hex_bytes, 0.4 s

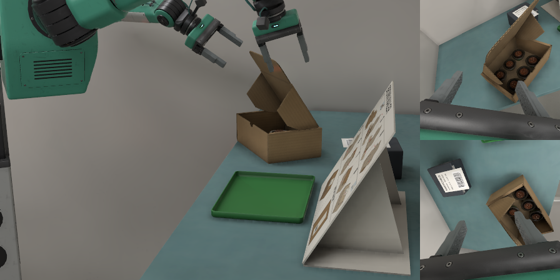R 189 317 1730, 32 93 16, -94 29 18, 81. L 51 336 1995, 81 55 -20, -50 47 -72, 90. Base. Camera 1475, -1 29 96, 100 2 0

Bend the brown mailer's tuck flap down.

6E17B97B55988F33B817B94287A89760C951C3C17C800800800
